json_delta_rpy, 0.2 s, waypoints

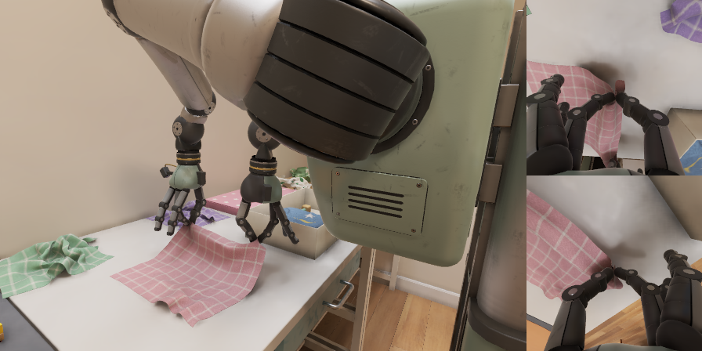R 332 -62 87, 4 0 -100, -67 -74 -2, 0, tips 0 -9 145, 23 77 145, 0 7 147, -23 84 143. L 536 -44 81, -2 1 -100, 0 -100 -1, 0, tips 0 11 144, 23 -78 145, 0 -6 146, -23 -78 145. Base. Camera -17 461 352, 54 -82 -19, -83 -55 5

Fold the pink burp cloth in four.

{"right": {"position": {"x": 1.1, "y": 4.3, "z": 24.2}, "rotation": {"roll": -0.4, "pitch": -0.3, "yaw": 1.2}, "thumb": {"thumb_x": 0.0, "thumb_y": 15.7, "thumb_z": -7.5}, "index": {"index_x": 0.0, "index_y": 0.5, "index_z": -0.1}, "middle": {"middle_x": 0.0, "middle_y": -25.0, "middle_z": -13.9}, "ring": {"ring_x": 0.0, "ring_y": 5.4, "ring_z": -3.9}}, "left": {"position": {"x": 4.1, "y": 0.0, "z": 29.1}, "rotation": {"roll": 0.1, "pitch": 0.7, "yaw": 0.1}, "thumb": {"thumb_x": 0.0, "thumb_y": -13.6, "thumb_z": -5.9}, "index": {"index_x": 0.0, "index_y": -0.2, "index_z": 0.3}, "middle": {"middle_x": 0.0, "middle_y": 21.1, "middle_z": -10.7}, "ring": {"ring_x": 0.0, "ring_y": 0.1, "ring_z": 0.1}}, "base": {"forward": 0.1, "left": 0.1, "turn_left": 0.0}}
